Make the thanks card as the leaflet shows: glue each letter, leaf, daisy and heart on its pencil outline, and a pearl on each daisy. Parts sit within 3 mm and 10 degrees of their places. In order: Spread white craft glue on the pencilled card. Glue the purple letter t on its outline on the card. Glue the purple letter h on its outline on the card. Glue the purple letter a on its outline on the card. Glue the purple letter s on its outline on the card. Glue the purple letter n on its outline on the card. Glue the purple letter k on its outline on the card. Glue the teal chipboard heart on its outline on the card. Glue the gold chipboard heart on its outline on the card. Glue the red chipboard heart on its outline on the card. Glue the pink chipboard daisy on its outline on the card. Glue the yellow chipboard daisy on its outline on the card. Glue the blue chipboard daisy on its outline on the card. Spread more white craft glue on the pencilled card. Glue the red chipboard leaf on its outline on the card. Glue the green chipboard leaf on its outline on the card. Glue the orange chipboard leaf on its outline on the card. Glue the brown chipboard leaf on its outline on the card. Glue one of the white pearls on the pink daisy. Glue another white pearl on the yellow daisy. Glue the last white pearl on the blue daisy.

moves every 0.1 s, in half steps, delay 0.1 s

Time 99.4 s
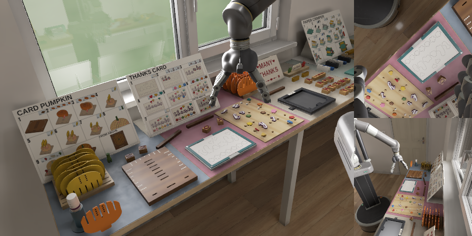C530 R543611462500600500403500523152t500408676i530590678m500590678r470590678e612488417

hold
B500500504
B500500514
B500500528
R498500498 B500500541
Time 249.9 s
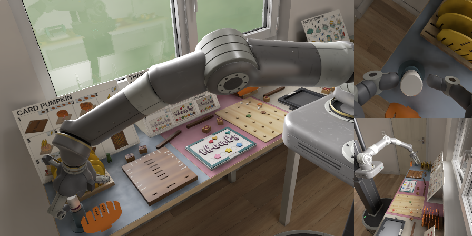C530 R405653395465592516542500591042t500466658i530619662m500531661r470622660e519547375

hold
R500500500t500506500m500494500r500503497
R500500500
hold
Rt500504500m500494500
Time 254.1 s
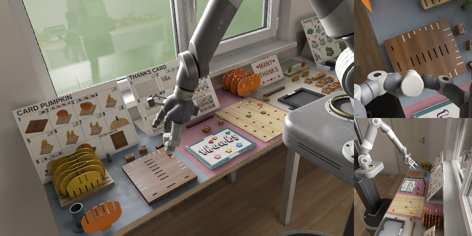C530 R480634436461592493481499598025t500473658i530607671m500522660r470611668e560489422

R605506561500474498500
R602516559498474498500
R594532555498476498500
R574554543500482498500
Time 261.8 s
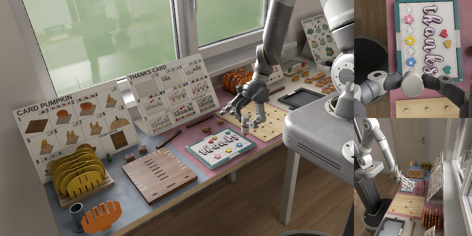C530 R551649480465592482454500589025t500473658i530607671m500522660r470611668e587493458

R454444470500508500500
R426454455500512500500
R404472442500516500500
R393488435500520500500
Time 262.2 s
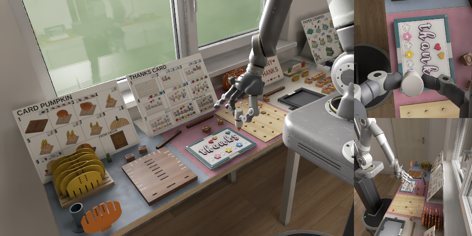C530 R541638474464592485460500592025t500473658i530607671m500522660r470611668e586486445

R391496433500520500500
R390498431500520500500
R391498433500520502500
R393498433500520502500
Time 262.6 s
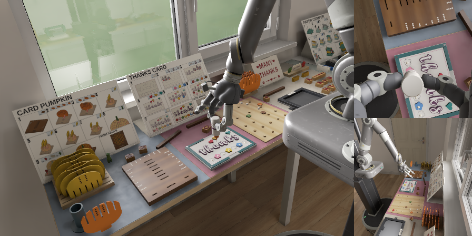C530 R520637461463592489472500596025t500473658i530607671m500522660r470611668e578485437

R395498435500518502500
R397498437500518502500
R404498442500518502500e448514456
R406496445502516502500e449516452
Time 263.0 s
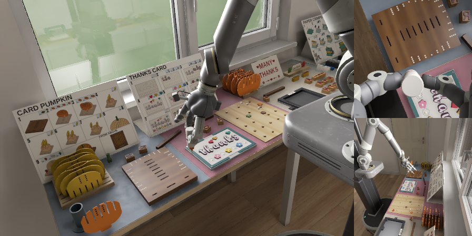C530 R496637447462592495487500599025t500473658i530607671m500522660r470611668e566488429

R411496447502516500500e448518444
R413498449500516500500e449520436
R413498447500518502500e451524430
R412498445500518502500e454530423
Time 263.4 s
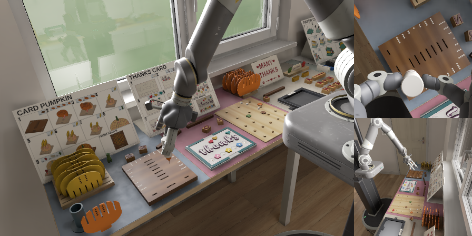C530 R476637435462592500500500600025t500473658i530607671m500522660r470611668e554492416

R408498441500518502500e454536421
R399500438502518502500e451544420
R393500435502520500500e450554410
R391500433500520500500e451566403
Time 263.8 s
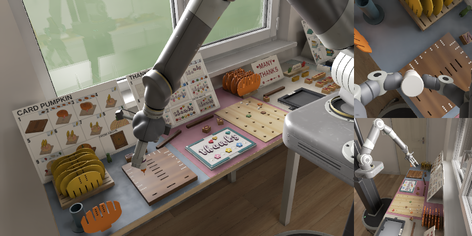C530 R453637421462592506515500599025t500473658i530607671m500522660r470611668e543500399

R390498431500520502500e456576405
R391498433500520502500e457584417
R393500435502520502500e457592433
R402500440502518502500e461592451
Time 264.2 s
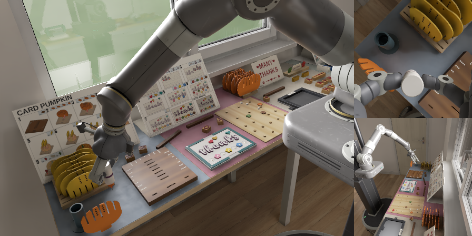C530 R428637406464593511530500595025t500473658i530607671m500522660r470611668e532517379

R417500448501516504500
R437498462501510504500
R458498475500506502500
R479498491
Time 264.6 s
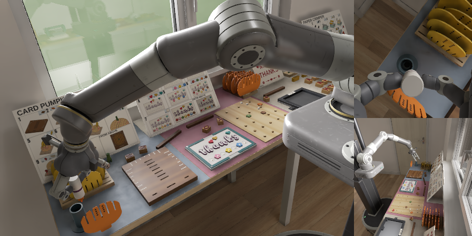C530 R410637395466592517541499591025t500473658i530607671m500522660r470611668e524536371

hold
R500498500498500502500
R502498500
R500502502
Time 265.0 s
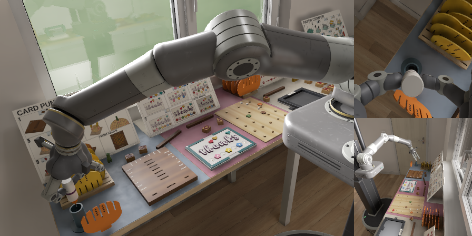C530 R407637393466592517543500590025t500473658i530607671m500522660r470611668e523539372

R495512507500498502500
R489526509
R493542505498500502500
R498550502
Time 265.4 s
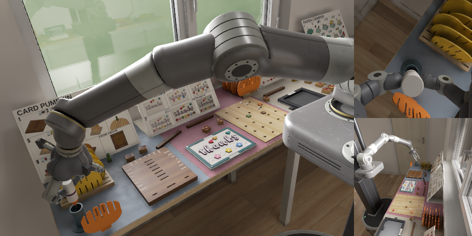C530 R406639394465592517542500591025t500473658i530607671m500522660r470611668e522541372

R502548502
R502544500
R500532500
R500520500
